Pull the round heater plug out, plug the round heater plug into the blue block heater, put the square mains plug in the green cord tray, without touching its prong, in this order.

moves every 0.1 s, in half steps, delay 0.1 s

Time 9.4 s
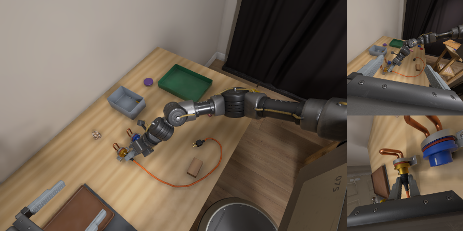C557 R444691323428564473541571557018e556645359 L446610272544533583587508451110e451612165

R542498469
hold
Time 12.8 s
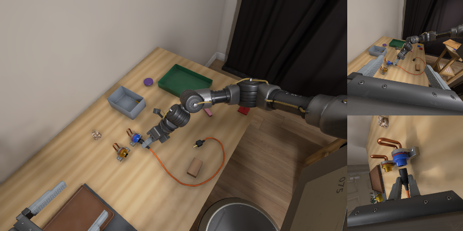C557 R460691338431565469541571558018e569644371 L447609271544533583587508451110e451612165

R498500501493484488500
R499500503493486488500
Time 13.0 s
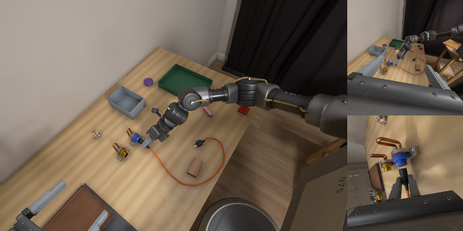C557 R460691338435567464541570558018e567642371 L447609271544533583587508451110e451612165

R501500502494488490500
R502500499
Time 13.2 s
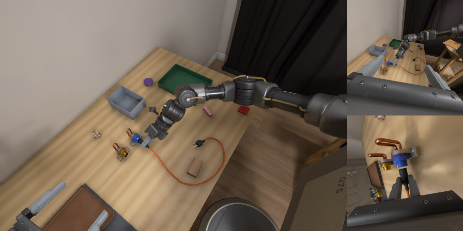C557 R460691338439569460541570558018e564640370 L447609271544533583587508451110e451612165

hold
hold
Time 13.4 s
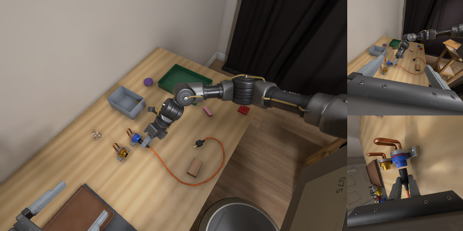C557 R460691338439569460541570558018e564639370 L447609271544533583587508451110e451612165

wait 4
R499498503
R497498506
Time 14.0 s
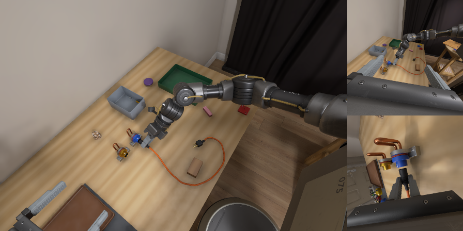C557 R460691338439569460541570558018e564639370 L447609271544533583587508451110e451612165

R493498508
R491500508
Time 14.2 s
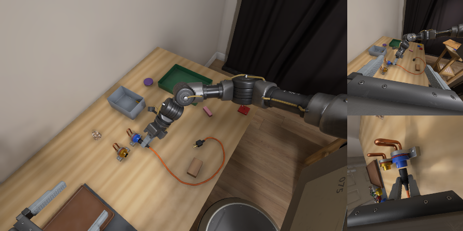C557 R459691339439569460541570559018e563638370 L447609271544533583587508451110e451612165

R491500508
R491500505
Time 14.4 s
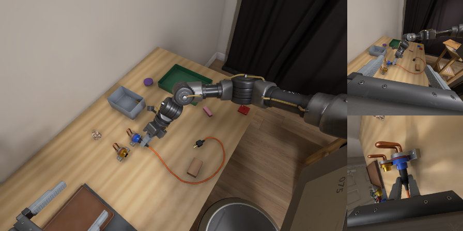C557 R459691339439569460541570558018e562638370 L447609271544533583587508451110e451612165

R493500504
hold
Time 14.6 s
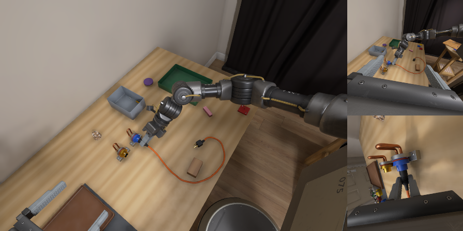C557 R458691339440569460541570559018e561638369 L447609271544533583587508451110e451612165

hold
R487500510
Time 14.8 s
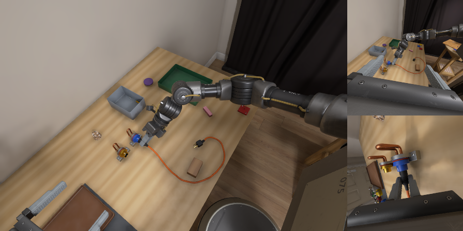C557 R458691339440569460541570559018e561638369 L448609271544533583587508451110e451612165

R480498514
R475498517
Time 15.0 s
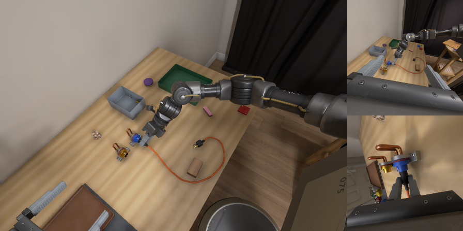C557 R458691340440569459541570559018e560637369 L448609271544533584587509451110e451612165

R472498519
R465498523500504504500
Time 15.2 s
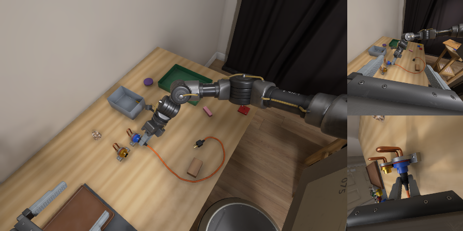C557 R457691340441569458541570559018e559636368 L448609271544533584587509451110e451612165

R462500527
R462500527
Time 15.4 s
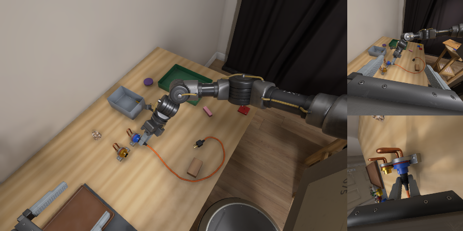C557 R456691341441569457541570558019e557635367 L449609271544533584587509451110e451612165

R468498521
R480498514
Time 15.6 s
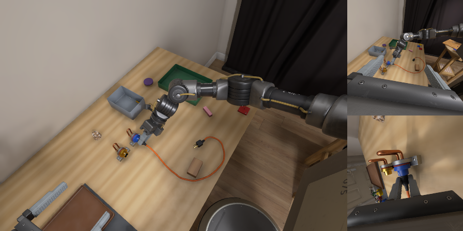C557 R456691341442569457541570558018e556635367 L448609271544533584587509451110e451612165

R491498505
R502498499
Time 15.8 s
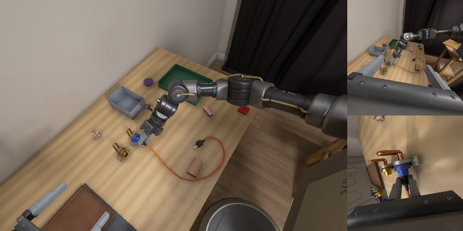C557 R456691341441569458541570558018e558635368 L448609271544533584587509451110e451612165

R508498493
R509498492
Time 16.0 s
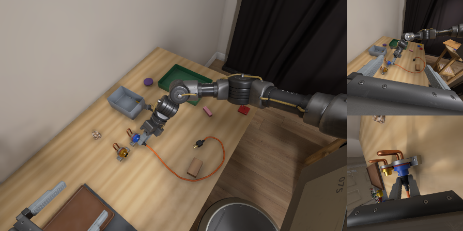C557 R456691341439568460541570558018e560637369 L447610272544533583587508451110e451612165

hold
hold
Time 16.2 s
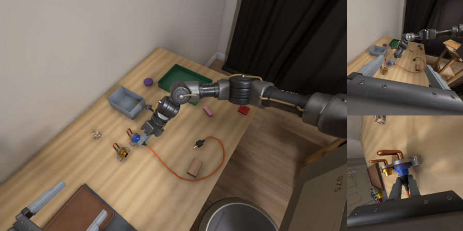C557 R456691341439568460541570558018e561637369 L447610272544533583587508451110e451612165

R509498492500498500500
hold
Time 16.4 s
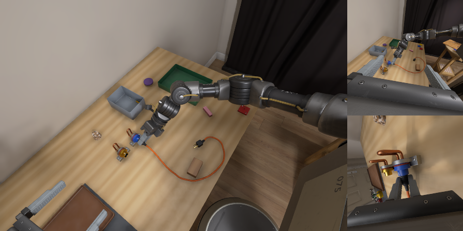C557 R456691341438568460541570558018e561637369 L447610272544533583587508451110e451612165

R506498494
R501500497
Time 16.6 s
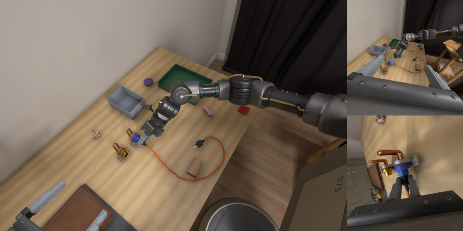C557 R456691341438568460541571558018e561637369 L447610272544533583587508451110e451612165

R499500498499498498516
R498500501
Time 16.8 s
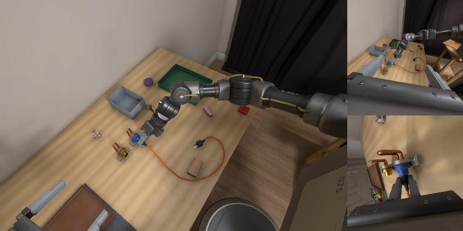C557 R456691341439568460541571558018e560637369 L447609271544533583587508451110e451612165

hold
hold
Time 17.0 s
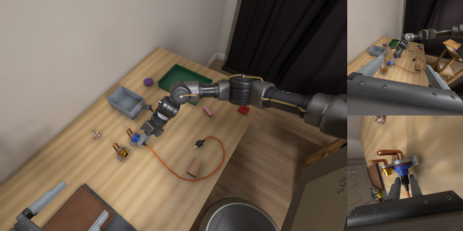C557 R456691341439568460541570558034e560637368 L447609271544533583587508451110e451612165

hold
hold
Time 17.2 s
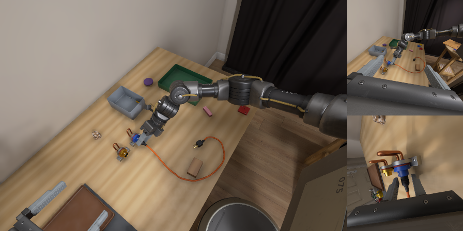C557 R456691341439568460541570558034e559637368 L447609271544533583587508451110e451612165

hold
hold
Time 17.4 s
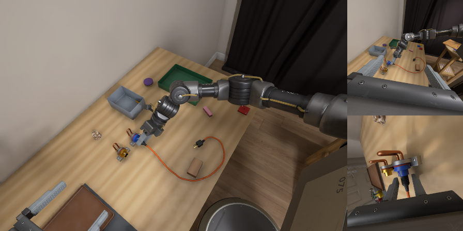C557 R456691341439568460541570558034e559637368 L447609271544533583587508451110e451612165

R515488505
R528472512
R541450511
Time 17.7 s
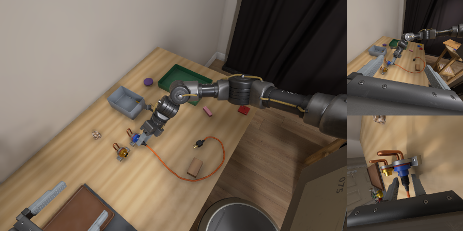C557 R457690341439568460541570558034e562636370 L447609271544533584587508451110e451612165

R545438506
R555440498504496502500
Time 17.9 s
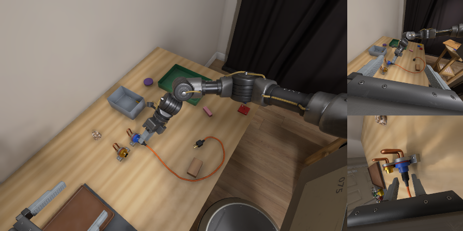C557 R461685342439568460541570558034e566635374 L447609272544533583587508451110e451612165

R560454495507490505503
R561474494515480505500
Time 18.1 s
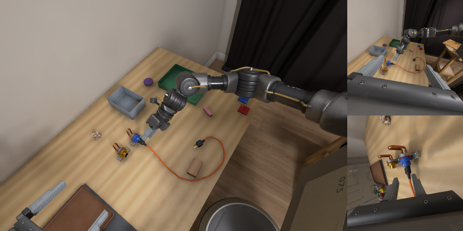C557 R466679342439568460539570560034e571634378 L447609271544533583587508451110e451612165

R556488500519474510500
R557498502523470512500
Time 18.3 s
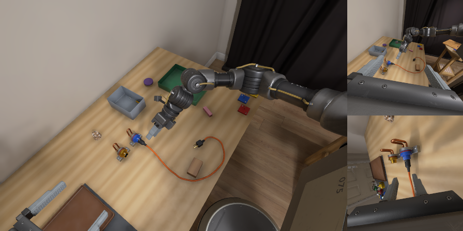C557 R472677342440569460534567566037e574633380 L447609271544533583587508451110e451612165

R561504502525468511504
R567504503525468511500
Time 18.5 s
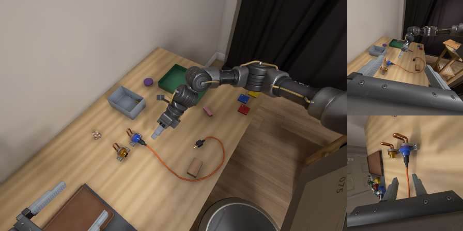C557 R477677342441570459524563574041e579633383 L447609271544533583587508451110e451612165

R569504504526468513500
R569506504526468513500
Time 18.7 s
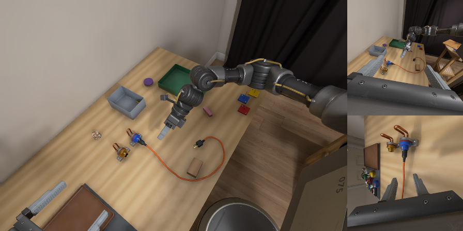C557 R483678343443571459514557581041e584632385 L447609271544533583587508451110e451612165

R569506504525468511505
R569506504525468511500
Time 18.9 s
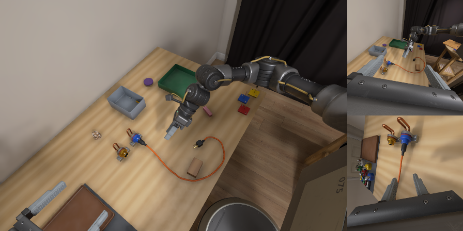C557 R490678343444572460503550586046e589631387 L447609271544533583587508451110e451612165

R569506504525466511500
R569504504526466513500
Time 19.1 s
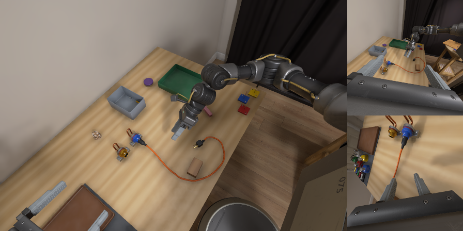C557 R496679343445573460492543590046e594630389 L447609271544533583587508451110e451612165

R569504504525468511504
R569506504525468511500
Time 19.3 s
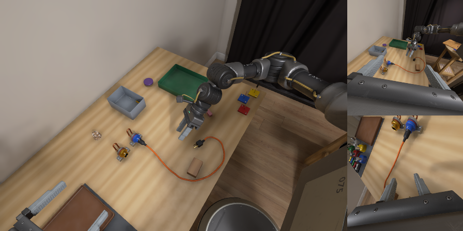C557 R503679344446575460480535592050e599629391 L447609271544533583587508451110e451612165

R569506504525468511500
R569506504523468512500
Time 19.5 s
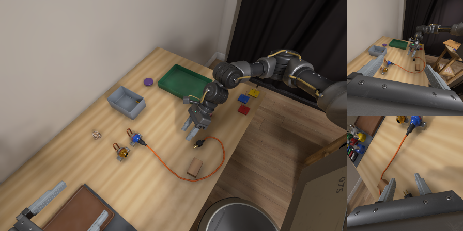C557 R509680344448576461470526592050e604628392 L447609271544533583587508451110e451612165

R568506505523468512504
R565506504523470512500
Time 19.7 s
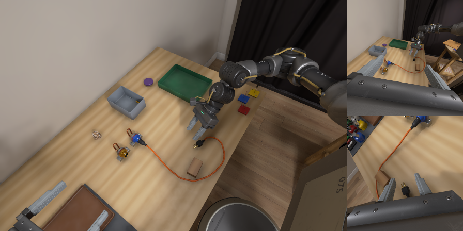C557 R516680345449577462460518590054e610627393 L447609271544533583587508451110e451612165

R560504504523472512500
R549504501518478508500
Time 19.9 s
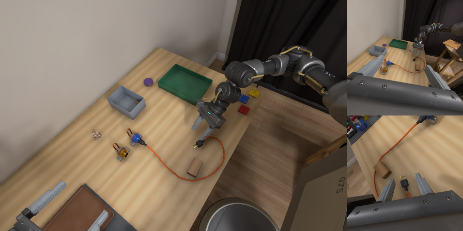C557 R523681345449578463448506585054e615626393 L447609272544533583587508451110e451612165

R535502501513484506500
R519502501506490503500
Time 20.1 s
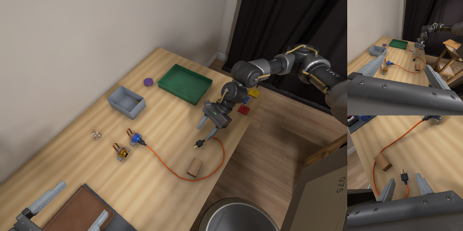C557 R526681345449578464444502583054e619625394 L447609271544533583587508451110e451612165

R507500500503496501500
hold
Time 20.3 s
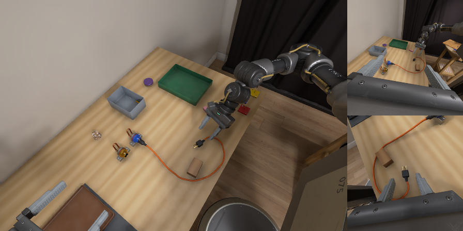C557 R528681345450579464442500581054e620625394 L447609271544533583587508451110e451612165

hold
hold
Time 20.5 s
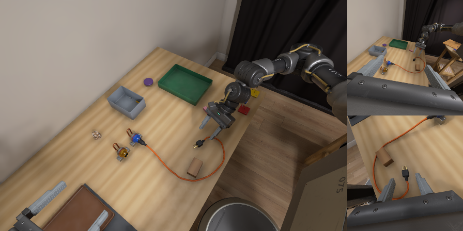C557 R528681345450579464442500581054e619625394 L447609271544533583587508451110e451612165

R494516494500502500500
R488532491500504500500
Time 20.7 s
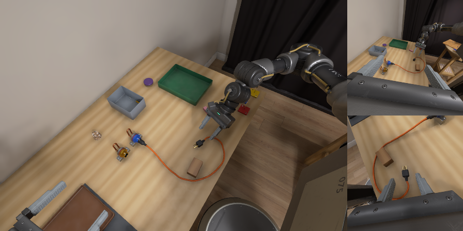C557 R528682345450579464442500582054e619625394 L447609271544533583587508451110e451612165

R482546485500506500500
R482550485500506500495
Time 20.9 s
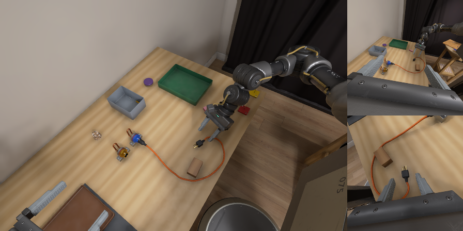C557 R526687343449579465444500583054e617629393 L447609272544533583587508451110e451612165

R486546487
R488540491500502500491
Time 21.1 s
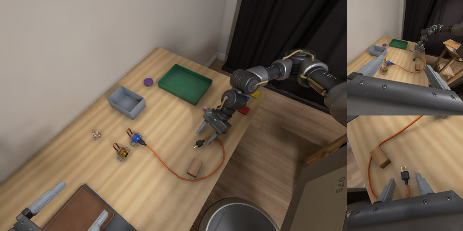C557 R524691343449579466445500583049e616632392 L447609271544533583587508451110e451612165

R491532492
R492528493
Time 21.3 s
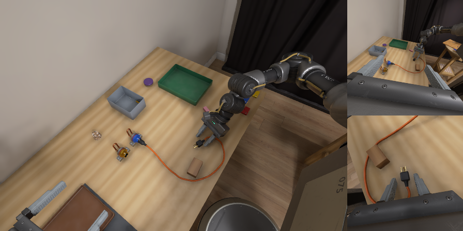C557 R523694342449579466445500584045e615634391 L447609271544533583587508451110e451612165

R495518496
hold
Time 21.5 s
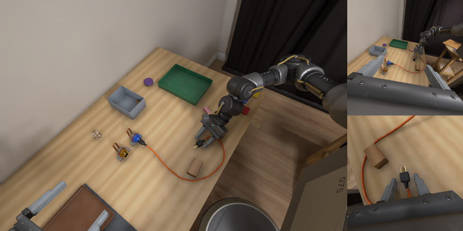C557 R523696341449579466445500584045e614635390 L447609271544533583587508451110e451612165

hold
R500500500500500500460
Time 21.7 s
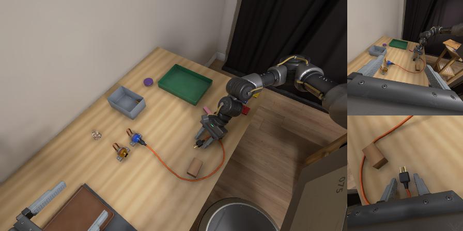C557 R523696341449579466445500584045e615635390 L447609271544533583587508451110e451612165

R500500500500500500460
R500500500500500500460
R500500500500500500461
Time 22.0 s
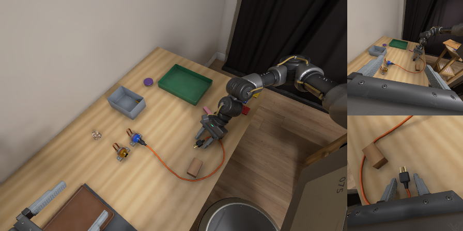C557 R523696341449579466445500584031e614636390 L447609271544533583587508451110e451612165

hold
hold
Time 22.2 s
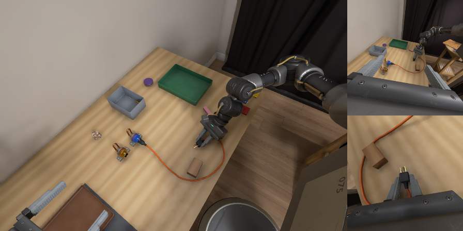C557 R523696341449579466445500584024e614636390 L447609271544533583587508451110e451612165

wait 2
R500480500
R500456500
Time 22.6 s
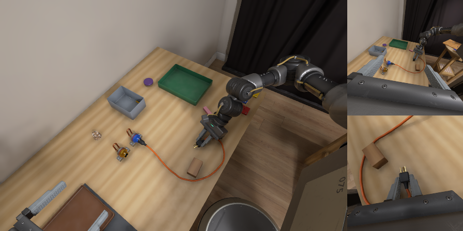C557 R523696341449579466445500584024e614635390 L447609271544533583587508451110e451612165

R499422498
R501400495
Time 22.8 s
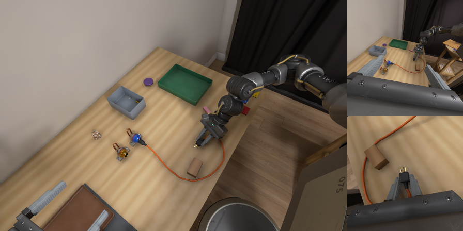C557 R523691341449579466445500584024e614632391 L447609272544533583587508451110e451612165

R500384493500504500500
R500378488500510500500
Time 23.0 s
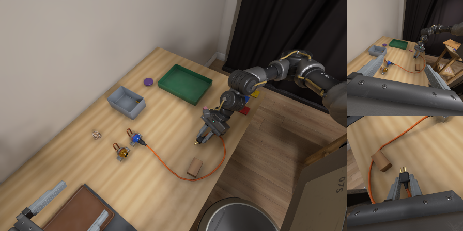C557 R523681341448579466445500584024e612626393 L447609272544533583587508451110e451612165

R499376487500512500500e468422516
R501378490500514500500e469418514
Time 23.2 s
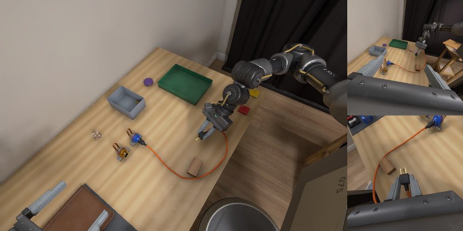C557 R523670340447579468449500586024e610620395 L447609272544533583587508451110e451612165

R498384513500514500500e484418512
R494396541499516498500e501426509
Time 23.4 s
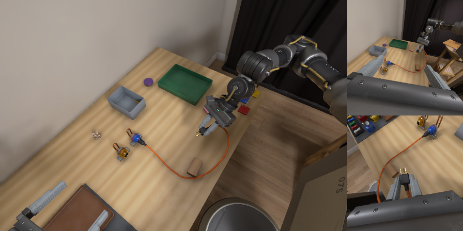C557 R523659339445579471453499588024e608612396 L447609271544533583587508451110e451612165

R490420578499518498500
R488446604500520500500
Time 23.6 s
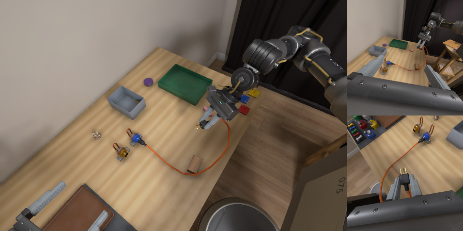C557 R522647346444579475459500591024e609606397 L447609271544533584587508451110e451611165

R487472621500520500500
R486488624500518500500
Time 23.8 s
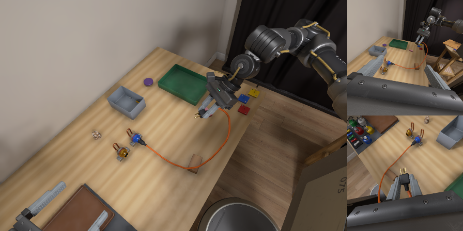C557 R521644357443579478465500593024e613604397 L447609271544533583587508451110e451611165

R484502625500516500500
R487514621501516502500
